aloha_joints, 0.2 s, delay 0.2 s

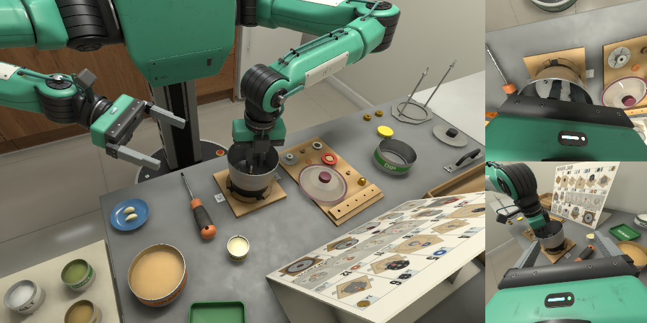R joints 128 71 -136 138 2 -13 -89, 509 -167 182, 63 73 -26, 76 -65 0, 110. L joints 97 23 -97 102 96 -84 60, 537 24 63, 0 -1 -100, 34 94 0, 17. Torso joints 537. Base. Camera 906 -231 550, -58 35 -74, 46 89 6
[1.701, 0.395, -1.686, 1.789, 1.670, -1.474, 1.040, 0.16, 2.240, 1.246, -2.381, 2.414, 0.041, -0.219, -1.550, 1.00, 0.537, 0.000, 0.000, 0.000]

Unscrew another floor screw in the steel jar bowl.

[1.706, 0.394, -1.681, 1.785, 1.678, -1.482, 1.060, 0.21, 2.239, 1.246, -2.380, 2.415, 0.040, -0.220, -1.550, 1.00, 0.537, 0.000, 0.000, 0.000]
